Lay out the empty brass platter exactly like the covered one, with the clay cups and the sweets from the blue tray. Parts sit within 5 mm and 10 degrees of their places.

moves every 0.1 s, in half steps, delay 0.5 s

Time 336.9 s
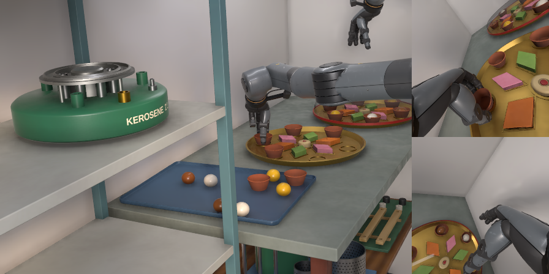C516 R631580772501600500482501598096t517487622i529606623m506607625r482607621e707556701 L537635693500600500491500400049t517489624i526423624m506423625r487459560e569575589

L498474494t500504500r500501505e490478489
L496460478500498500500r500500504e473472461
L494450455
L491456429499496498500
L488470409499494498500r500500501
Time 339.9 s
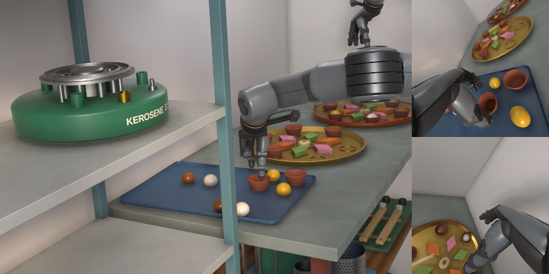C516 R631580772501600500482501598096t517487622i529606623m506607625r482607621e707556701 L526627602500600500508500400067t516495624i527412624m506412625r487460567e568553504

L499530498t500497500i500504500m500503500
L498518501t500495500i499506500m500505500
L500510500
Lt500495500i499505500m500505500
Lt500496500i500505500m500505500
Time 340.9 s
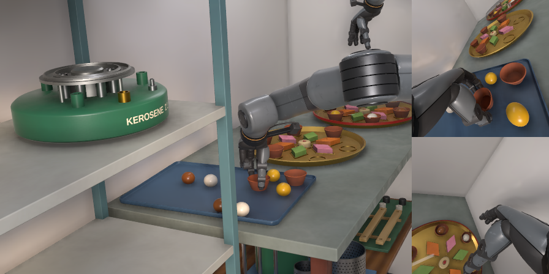C516 R631580772501600500482501598096t517487622i529606623m506607625r482607621e707556701 L525635602500600500508500400054t517489624i527420624m506419625r487460567e567555505

L502490499t501495500i500502500m500501499r500500499
L505478502t500492500m500501499r500500497
L516460513500504500500i500503499m500502499
L529450528500508500500i500503499m500503499r500500497
L551454547500510500500r500500497
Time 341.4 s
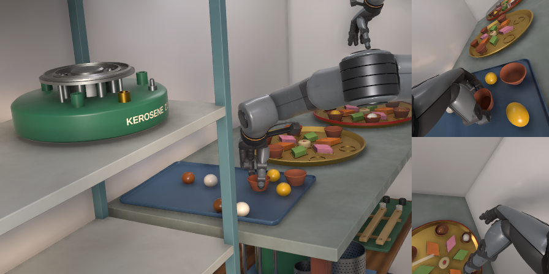C516 R631580772501600500482501598096t517487622i529606623m506607625r482607621e707556701 L525635602500600500508500400050t517489624i526422625m506424625r487460567e567555505

L568468564499514498500i500504500r500500497
L578482572499516498500m500503500
L578492573500516500500
L578498572500514500500r500499499e474514546
L579500571500514500500
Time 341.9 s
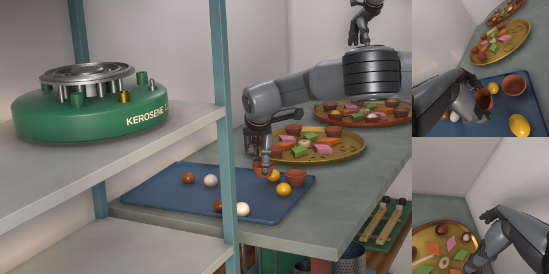C516 R631580772501600500482501598096t517487622i529606623m506607625r482607621e707556701 L532625608500600500504500400047t516487624i526423624m506424624r487460563e567553506

L580500573502516499500
L580502573502516499500
L578500573500516500500
L578498573500516500500e481518575
L578500572502514499500e486514578
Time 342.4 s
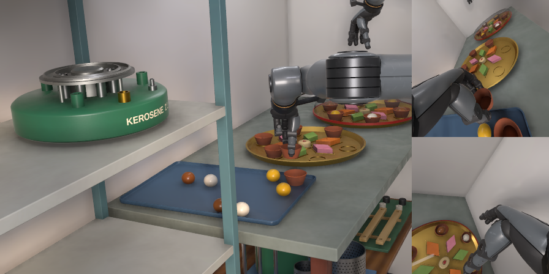C516 R631580772501600500482501598096t517487622i529606623m506607625r482607621e707556701 L553622628500600499489499401047t516487624i526423625m506424625r487459560e561557517

L580500573502514499500
L580502573500514500500
L579506569500516500500
L567512561503516501500
L552518549503514501500
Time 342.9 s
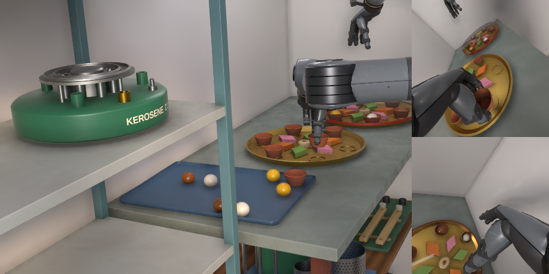C516 R631580772501600500482501598096t517487622i529606623m506607625r482607621e707556701 L575623648500600500474500403047t516487624i526423625m506424625r487459560e555563537

L532518529502512499500
L515516512502508499500
L505510502500504500500
hold
hold
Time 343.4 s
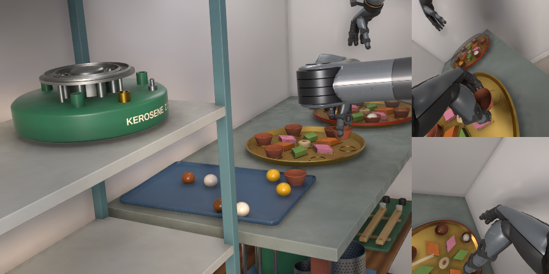C516 R631580772501600500482501598096t517487622i529606623m506607625r482607621e707556701 L594625665500600500461500408047t516487624i526423625m506424625r487459560e555569558

hold
hold
L501514502
L502528506
L504530505e503510508
L501526504t501496500i500502500m500502500e501506504
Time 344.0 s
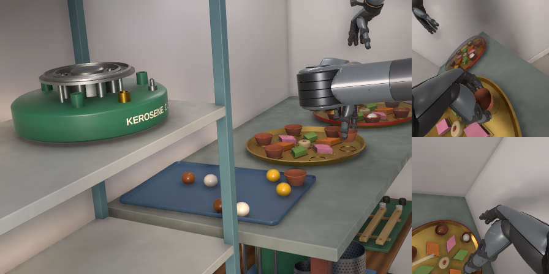C516 R631580772501600500482501598096t517487622i529606623m506607625r482607621e707556701 L596627667500600500457500410047t516487624i526423625m506424625r487459560e556570561

L500518500t500499500i500501500m500501500
L499508498t500501500i500499500m500499500
L500502500t500501500i500499500m500499500
Lt500502500i500498500m500498500
Lt500503500i500497500m500497500
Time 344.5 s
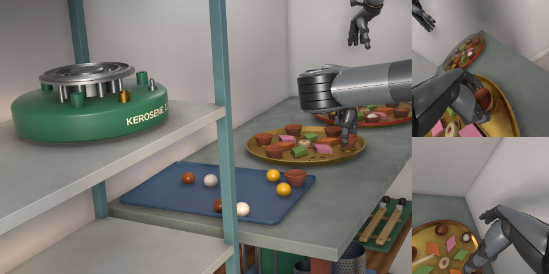C516 R631580772501600499482501598096t517487622i529606623m506607625r482607621e707556701 L596634668500600500457500410047t516487624i526423625m506424625r487459560e557572562

Lm500497500
L499498498i500496500m500496500r500501502
L499486496t500506500i501492500m500491500r500501504
L495472493t500504500r500501505
L483456478500504500500r500500504
L468448459500510500500r500500503
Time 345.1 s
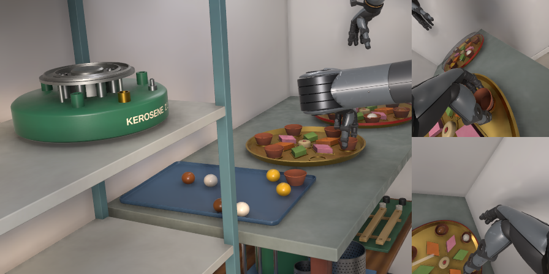C516 R631580772501600500482501598096t517487622i529606623m506607625r482607621e707556701 L596635668500600500457500410053t516490624i527420625m506421625r487459560e557573563

L450458435500514500500
L438472418500518500500
L431486412499520498500
L431496410497520499500e503484420
L431502410498520501500e508484424
